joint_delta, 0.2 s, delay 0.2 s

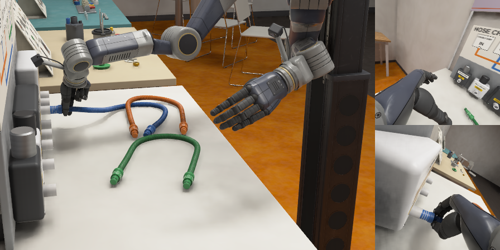R joints -19 54 8 32 -49 -95 117, 620 -192 59, 16 -11 -98, -16 -98 9, 1, tips 18 37 122, 25 54 125, 7 51 127, -11 43 56, -22 42 51. L joints 67 -43 7 139 66 -61 -7, 312 314 205, 76 -33 -56, -47 -87 -13, 96, tips 15 12 123, 21 -106 124, 4 -106 125, -13 -107 122, -28 -104 102. Torso joints 673. Base. Camera 675 1472 609, -23 -91 -34, -97 24 0

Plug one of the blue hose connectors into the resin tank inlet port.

R497491500520500490494549t497473502i499528501m499528498r500498506l501498508 L500499501500501500499500 B500500500
